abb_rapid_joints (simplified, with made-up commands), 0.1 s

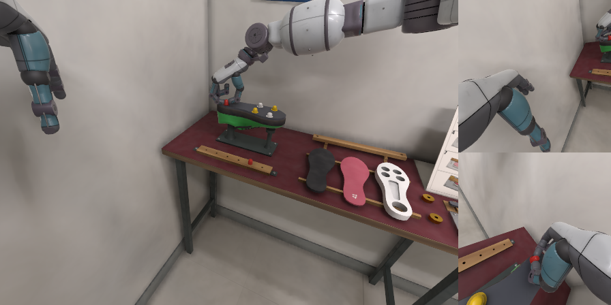R joints 91 45 -99 77 112 -45 -43, 783 -214 157, -2 -2 -100, 46 89 -2, 3, tips 23 40 133, 27 72 135, 9 55 80. L joints 34 30 -3 136 32 -115 26, 537 269 336, 0 0 -100, -100 0 0, 119, tips 21 13 152, 30 -130 154, 6 -130 154. Torso joints 554. Base. Camera 86 195 497, 69 -43 -58, -50 -86 4
T_ROB_R: MoveAbsJ [91.5,44.7,-98.7,76.8,111.7,-45.0,-42.8], v10, fine, tool0;
T_ROB_R: g_MoveTo 2.5;
T_ROB_R: Set_thumb [23.2,40.4,133.0];
T_ROB_R: Set_index [26.9,72.2,135.2];
T_ROB_R: Set_middle [9.0,54.6,79.8];
T_ROB_L: MoveAbsJ [33.7,30.5,-2.7,136.0,32.2,-115.1,25.8], v10, fine, tool0;
T_ROB_L: g_MoveTo 119.0;
T_ROB_L: Set_thumb [21.4,13.5,151.9];
T_ROB_L: Set_index [29.9,-129.6,153.6];
T_ROB_L: Set_middle [5.8,-130.1,154.5];
Set_torso [553.7];
Set_base [0.0,0.0,0.0];

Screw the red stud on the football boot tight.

T_ROB_R: MoveAbsJ [96.5,46.5,-106.9,82.9,101.9,-35.0,-19.2], v400, fine, tool0;
T_ROB_R: g_MoveTo 0.0;
T_ROB_R: Set_thumb [25.1,46.3,131.0];
T_ROB_R: Set_index [27.9,66.8,132.8];
T_ROB_R: Set_middle [9.0,54.8,79.5];
T_ROB_L: MoveAbsJ [33.8,30.5,-2.7,136.1,32.2,-115.1,25.8], v10, fine, tool0;
Set_base [-0.1,-0.1,0.0];
